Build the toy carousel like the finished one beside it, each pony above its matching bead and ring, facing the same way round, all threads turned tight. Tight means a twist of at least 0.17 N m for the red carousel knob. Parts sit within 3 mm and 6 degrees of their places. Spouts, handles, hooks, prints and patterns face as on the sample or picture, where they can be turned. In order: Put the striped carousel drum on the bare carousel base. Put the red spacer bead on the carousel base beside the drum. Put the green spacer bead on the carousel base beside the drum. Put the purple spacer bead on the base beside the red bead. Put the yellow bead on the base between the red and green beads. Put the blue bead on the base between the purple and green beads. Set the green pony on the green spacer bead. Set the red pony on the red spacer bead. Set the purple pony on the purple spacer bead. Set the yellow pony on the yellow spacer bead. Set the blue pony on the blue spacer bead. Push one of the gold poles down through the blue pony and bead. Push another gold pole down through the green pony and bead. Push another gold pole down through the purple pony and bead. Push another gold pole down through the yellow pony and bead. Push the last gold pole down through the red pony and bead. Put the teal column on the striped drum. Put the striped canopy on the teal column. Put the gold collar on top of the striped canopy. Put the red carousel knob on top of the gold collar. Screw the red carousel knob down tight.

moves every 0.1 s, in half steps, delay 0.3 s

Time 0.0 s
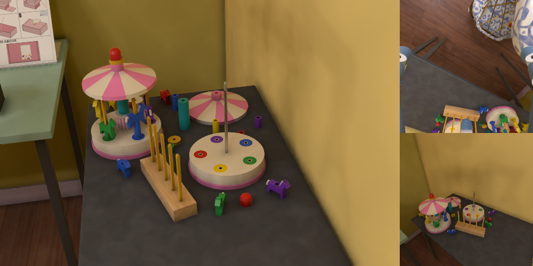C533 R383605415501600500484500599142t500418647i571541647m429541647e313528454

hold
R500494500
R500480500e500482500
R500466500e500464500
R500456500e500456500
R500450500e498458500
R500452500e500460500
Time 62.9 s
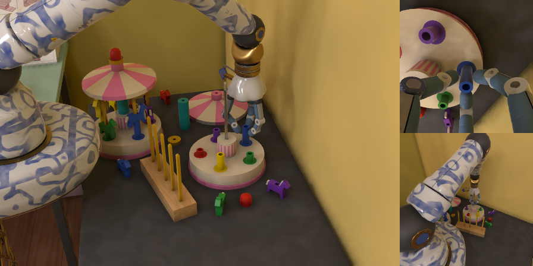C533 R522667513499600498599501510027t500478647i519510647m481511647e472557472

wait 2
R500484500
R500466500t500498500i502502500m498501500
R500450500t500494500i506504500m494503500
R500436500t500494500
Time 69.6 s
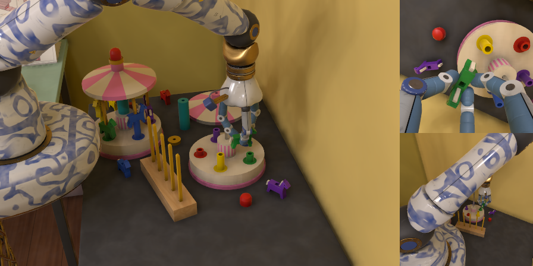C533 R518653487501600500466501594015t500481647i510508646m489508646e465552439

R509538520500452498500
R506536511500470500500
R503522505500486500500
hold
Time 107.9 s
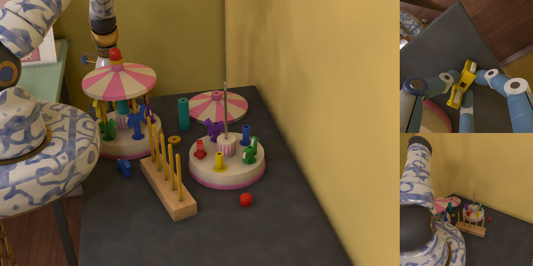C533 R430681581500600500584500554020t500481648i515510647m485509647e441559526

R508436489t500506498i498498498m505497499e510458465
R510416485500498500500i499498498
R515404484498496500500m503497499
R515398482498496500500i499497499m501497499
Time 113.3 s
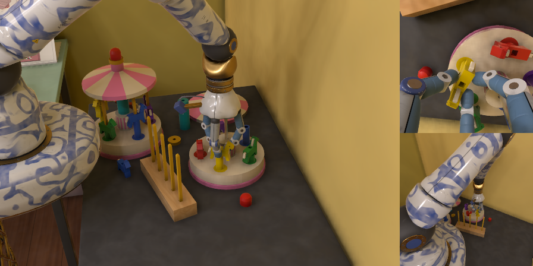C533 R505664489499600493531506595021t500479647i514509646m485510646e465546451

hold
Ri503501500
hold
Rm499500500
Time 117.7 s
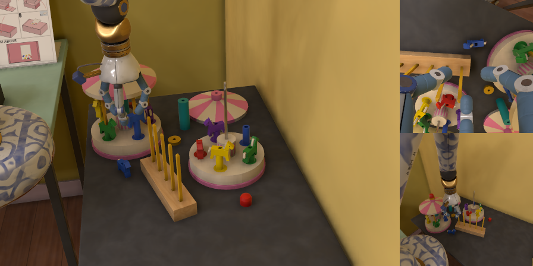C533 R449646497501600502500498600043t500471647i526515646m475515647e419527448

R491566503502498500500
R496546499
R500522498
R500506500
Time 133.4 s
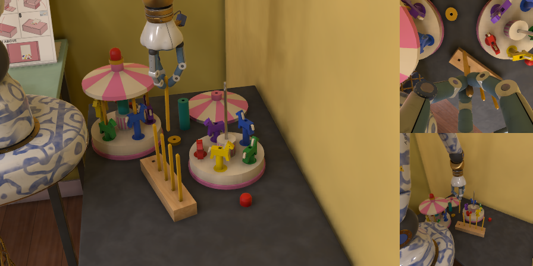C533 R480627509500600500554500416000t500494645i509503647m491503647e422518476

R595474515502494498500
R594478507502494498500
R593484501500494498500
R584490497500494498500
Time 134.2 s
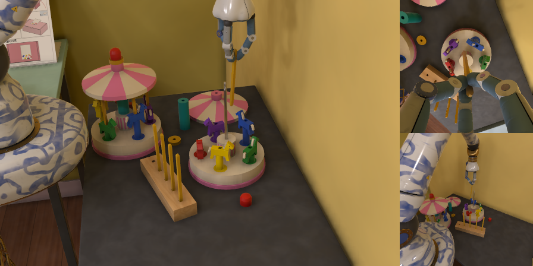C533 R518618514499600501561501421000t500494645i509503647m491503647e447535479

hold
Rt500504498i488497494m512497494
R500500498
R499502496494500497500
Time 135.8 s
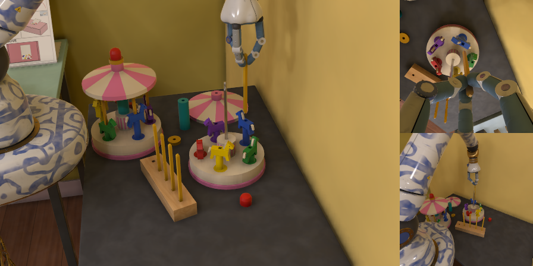C533 R521621512506600493561491421000t500494645i509503647m491503647e448536483

R501522504e511510498
R500518500
R500514498500500500500
Rt500503499
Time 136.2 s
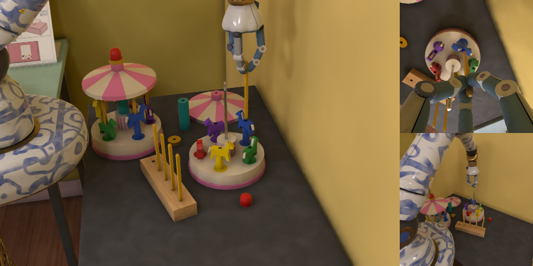C533 R521626514506600492561491421000t500494645i509503647m491503647e449538484

hold
hold
R498506498t500503498i488496493
R498512498m513498493
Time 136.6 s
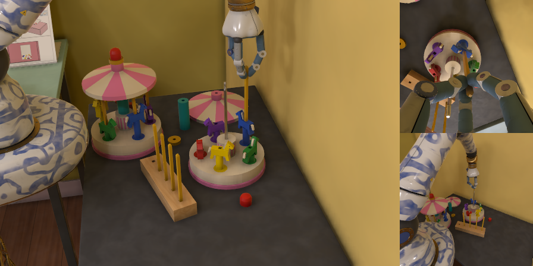C533 R521629514505600492561491422000t500494646i509503647m491503647e451539483

R501522496
R501532496
R500542498502500500500m512497494
R500546500
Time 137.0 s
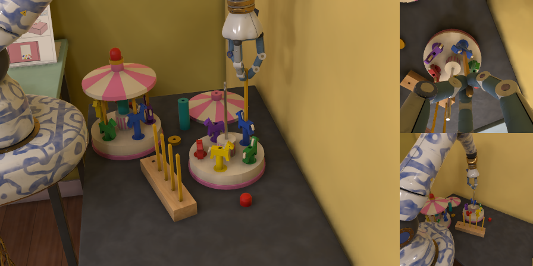C533 R521632514505600492561491422000t500494645i509503646m492503646e451540483

R500542500
R500538500
R498528500
R500518500
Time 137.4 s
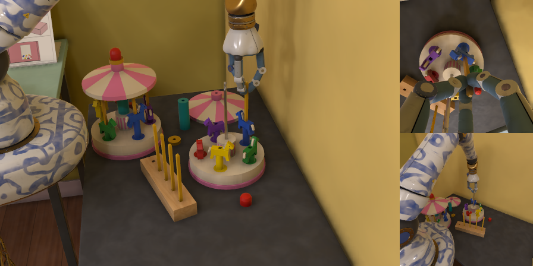C533 R522641514505600493561491421000t500494645i509503646m492504646e454543484

R500510500i488497494
hold
hold
Rt500502499
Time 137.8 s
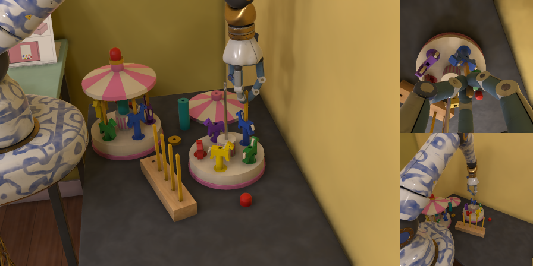C533 R522645514505600493561491421000t500495645i509503646m492504646e455545485

Rt500504498i486496492m515496492
R500510498t500508496i481494489m519493488
R498516498i480493488m520493487
R498522500t500509495i482492489m518491489
R500522500
R500518498
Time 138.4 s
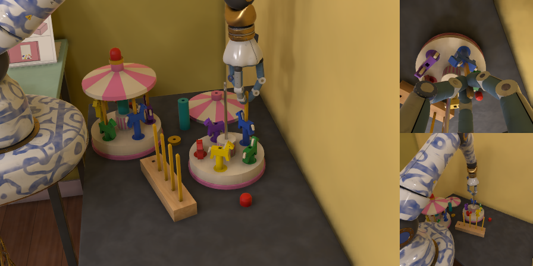C533 R522646514506600493561491421000t500496644i509502646m492503646e455545485

R500514500t500508495i483492489m517491489
hold
R498502500
Rt500503497i488495492m512494492
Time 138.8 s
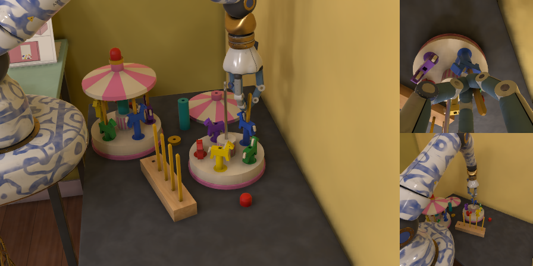C533 R521651513505600493561491421000t500497644i508503646m493504646e457547485

Rt500493501i499501498m501500498
Rt500486502i507506500m492505500
Rt500486503i508507501m492506501
hold
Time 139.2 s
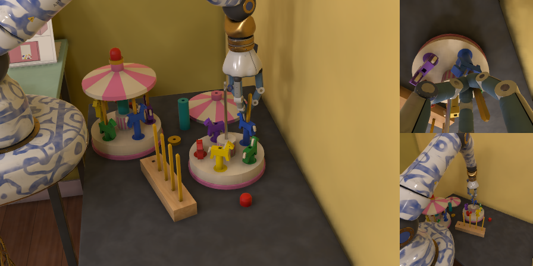C533 R521652513505600493561491421000t500496644i508503646m493504646e457547485

Ri504503501m496503501
Rt500500501i501500500m499501500
Rt500501500
Rt500501500
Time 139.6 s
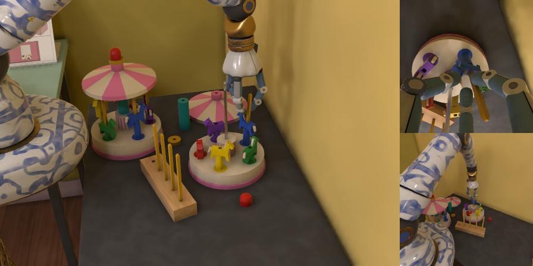C533 R521652513505600493561491421019t500482646i515509647m485509647e457547485

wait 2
R500484500
R500468500
R500456500
R500452500
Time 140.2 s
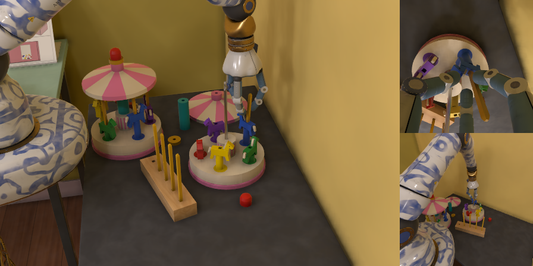C533 R521651514505600493561491421020t500482647i516509647m485509647e457546485

R500452498e490484488
R503458496502500502500
R510470491506500503500
R512482488507500505500t500503500i497499500m502498500
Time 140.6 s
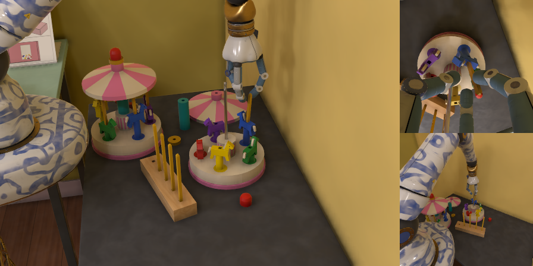C533 R521641513506600493561491421020t500482647i516509647m485509647e454542483

R512492486507500507500t500505500i496498500m504497500
R512498486507500505500t500505500i496498500m504497500
Rt500505500i496497500m505497500
R500500498502500500500t500505500i496497500m505497500
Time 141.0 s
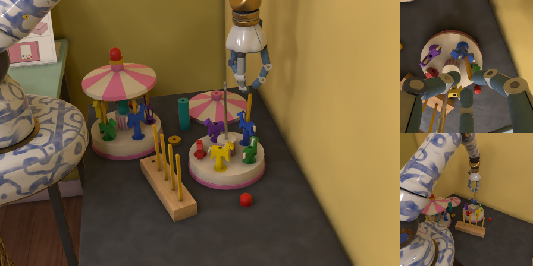C533 R523636511502600498562497421016t500485647i514508647m486508647e455543480

Rt500505500i495497500m505497500
Rt500505500i495498500m505497500
Rt500505500i495498500m505497500
R500498500t500501499i498499499m502499499
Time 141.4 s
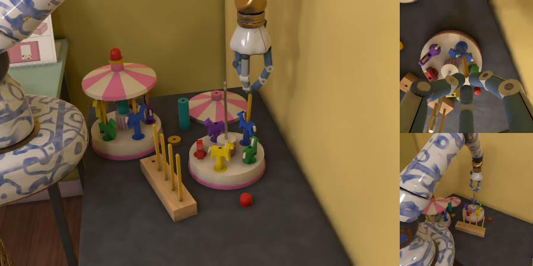C533 R524636510501600500562499421004t500491647i510505647m491505647e455543479

R500500500t500505497i494496496m507496496
R500506498t500506497i494496496
R499512496
R498512498
R498508500
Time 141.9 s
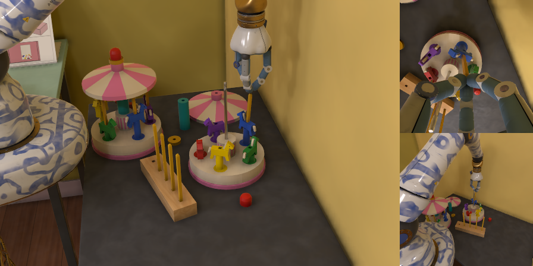C533 R524636510501600500562499421000t500493647i507504647m494504647e455544479

R497504504
R495502505
R492500509
R492500511
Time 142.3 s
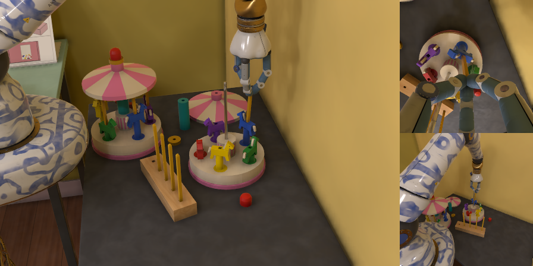C533 R524638510501600500562499421000t500493647i507504647m494504647e456544479

R492500509t500504498
R493500507
R495504503m505496497
R500508502
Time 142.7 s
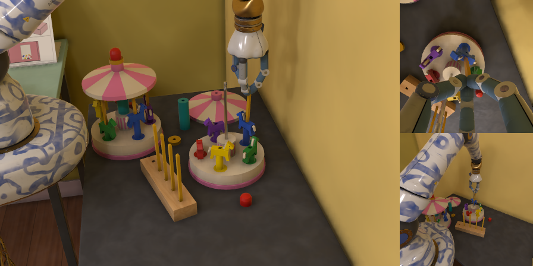C533 R522638512501600500562499421000t500493647i506504647m494504647e455543479

R500510500
R500510500i496497498
R500510500m505497497
hold
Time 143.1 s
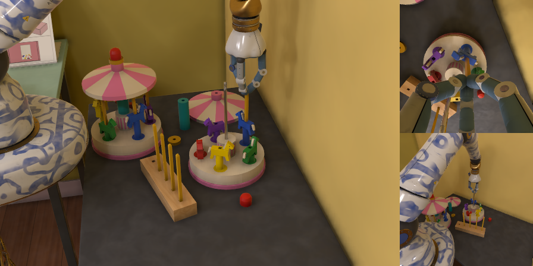C533 R522639513501600500562499421000t500493647i507504647m494504647e455543480

R500506498500500502500
R500506498t500505497i492497496m508496496
hold
Rm509497496
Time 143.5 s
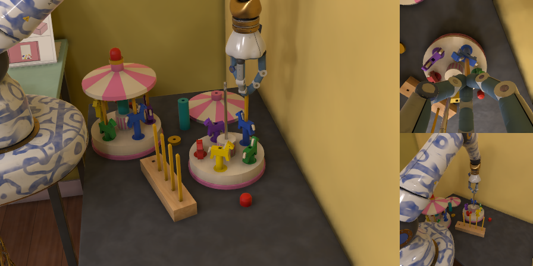C533 R522640513501600500562499421000t500494647i507503646m494503647e455544480

R500512500i491497496
R500518500m510496496
R498524500
R498526500
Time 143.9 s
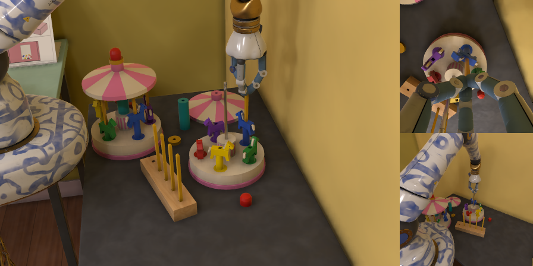C533 R522640513501600500562500421000t500496646i507503646m494502647e455544480

R500524500
R500520500t500504499i490497495m511497494
R500514500
hold
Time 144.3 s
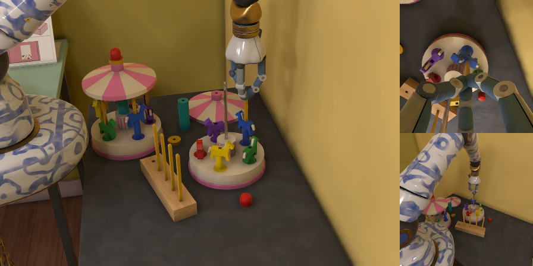C533 R522643513501600500562500421000t500496645i507502647m494502647e456545480

hold
R500512500
R500514500
hold
R500516498
hold
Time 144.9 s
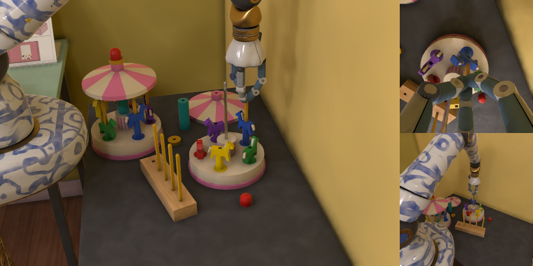C533 R522645513501600500562499421000t500496646i507503647m494502647e457546481

Rt500504498i491496496m509496495
R500512500
R498498500
R498480500t500503499i493497497m507497497
R498456498t500501500i498499499m502499499
R494432497t500496500i503501500m498501500
R485422493500502500500t500491500i507504499m494503499
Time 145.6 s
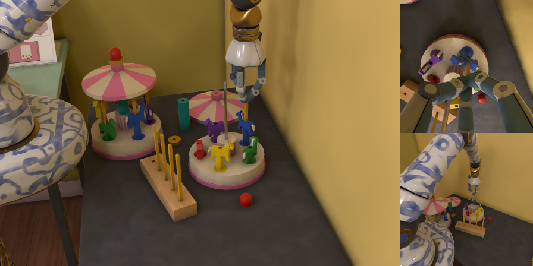C533 R522644513501600500562500421000t500496646i506503647m494503647e456545480

R473420490500504500500t500487500i509506499m491505499
R454432482500506500500i507505499
R437452474500508502500m495504500e443448477
R426480468500510502500e441452474
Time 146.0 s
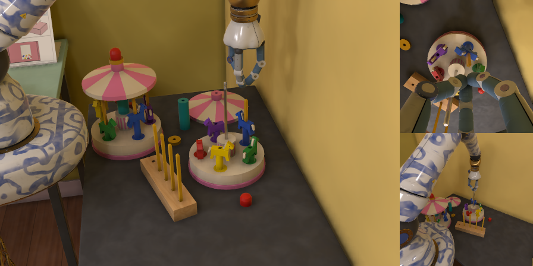C533 R519629512501600500561500421006t500490646i510505647m490505647e449536479

R418508466500510502500
R412532465500510502500
R412544465500510502500
R415550464500510502500
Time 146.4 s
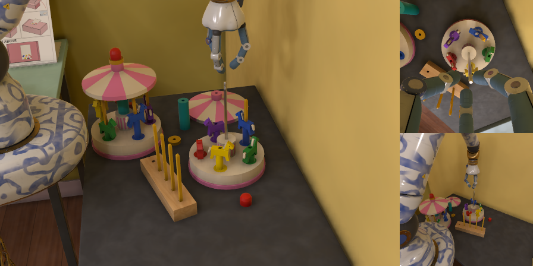C533 R505621506501600500556499417021t500482647i516509646m484509647e435525474

R415552464500512502500
R418550466500510502500
R426546470500508500500
R443536477500508500500
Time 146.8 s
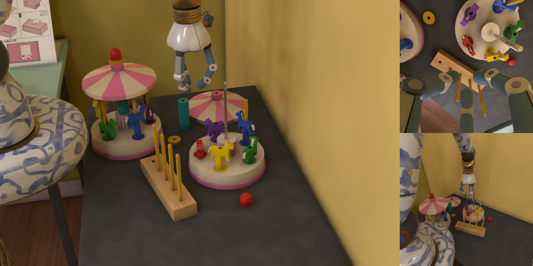C533 R485631498501600500549500413021t500482647i517509646m484509647e424519473

R460524483500506502500
R479512493
hold
R500500500
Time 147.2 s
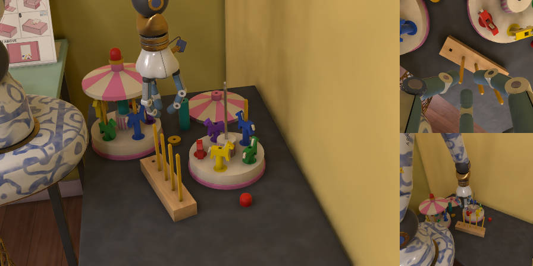C533 R472640493501600500543500410021t500482647i517509646m484509647e420517472

R500500500
hold
R498504500500502500500
R496508499
R494514499500502500500
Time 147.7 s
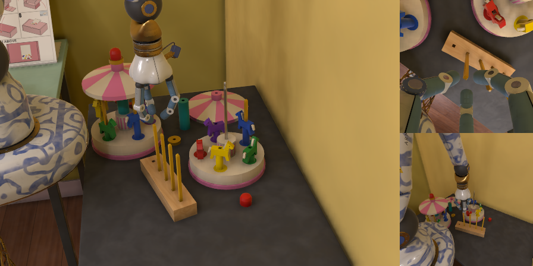C533 R469641492500600500542500409021t500482647i517509646m484509647e420517472

R494520499
R496528499500502498500
R498534500t500503500i498499500m503498500
R500530500t500506500i496498500m505497500
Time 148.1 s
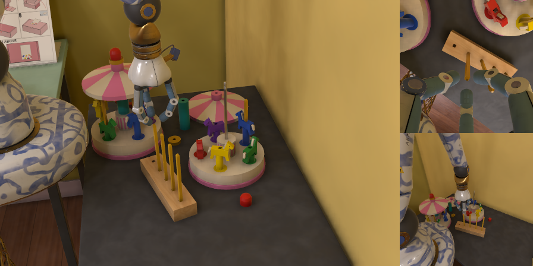C533 R468644491500600500541500409021t500482647i517509646m484509647e422518473

R500520500
R500510500t500506499i496498500m505497499
Rt500506499i496498500m505497499
Rt500505500i496498500m505497500
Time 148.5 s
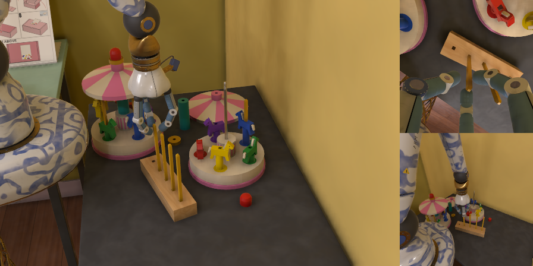C533 R468650491501600500540500408017t500484647i515508646m486508647e426520473

Rt500504500i496498500
Rt500504501i500500499m499500500
Rt500501499i497499498m504498498
R500498500t500504497i493496496m508496495
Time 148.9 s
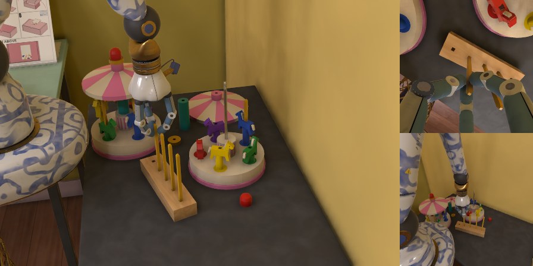C533 R468651491501600500540500408005t500492646i511506647m491505647e427520473

R500486500t500505496i490495495m511494494
R500470500i490495495
R500454500
R502442500500502502500
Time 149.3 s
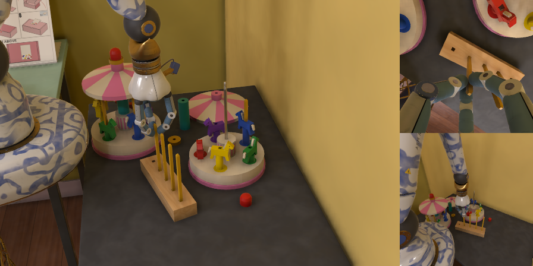C533 R468651491501600500540500408003t500493646i511505646m492504647e427520473

R512436500500506502500m510497495
R526438500500514500500
R546448503500524500500
R564458504502534500500
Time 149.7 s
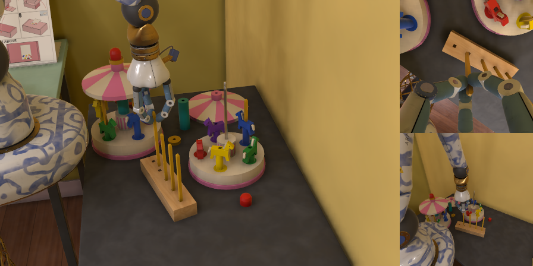C533 R468640492501600500539500408001t500494645i510504646m492503646e416516473

R581466503502542500500e540514492
R588468504500546500500
R592470505500548498500
R592472507502548498500
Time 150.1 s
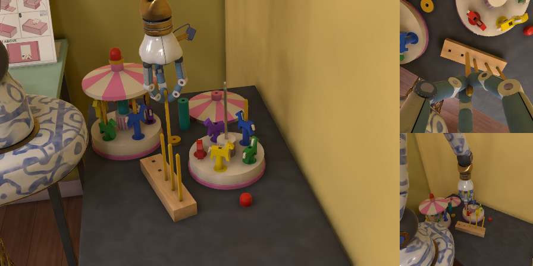C533 R478630492501600501523500403001t500494645i510504646m492503646e417516473

R590480505502546498500
R591490503500546498500
R586504506500544498500m511498495
R578514505502540498500
